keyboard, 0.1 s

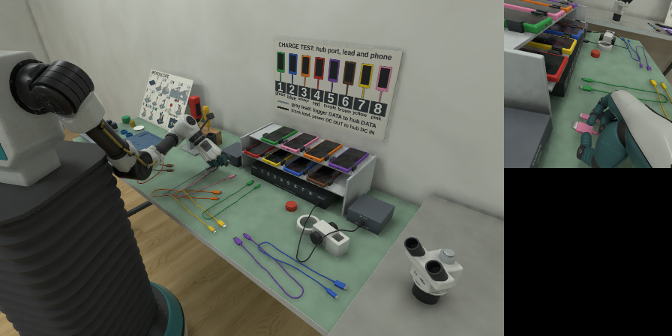R -142 648 1088, 36 90 25, 58 0 -82, 4, tips 18 33 106, 18 59 108, 7 45 62, -10 42 56, -22 42 51. Base. Camera 1442, -2 52 85, 100 4 0

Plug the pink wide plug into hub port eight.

> d8 r9 s8 x4
